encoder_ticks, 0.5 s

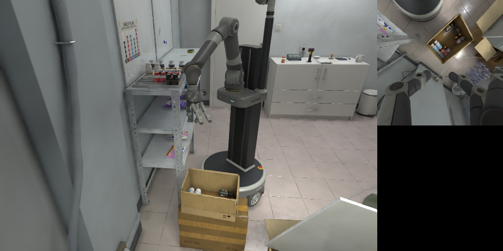R joints -28 21 -16 108 -1 56 -97, 568 152 990, 7 10 -99, 6 99 10, 41, tips 0 -33 176, 30 123 159, 0 31 178, -30 124 157. Torso joints 740. Base. Camera 1325 1140 1577, -53 -72 -46, -80 60 -3
1733,2286,1866,3273,2036,2686,942,41,0,-33,176,30,123,159,0,31,178,-30,124,157,740,0,0,2048

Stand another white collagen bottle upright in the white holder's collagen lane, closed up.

1770,2458,1958,3283,2175,2439,810,41,0,-33,176,30,126,156,0,31,178,-30,124,157,740,0,0,2048
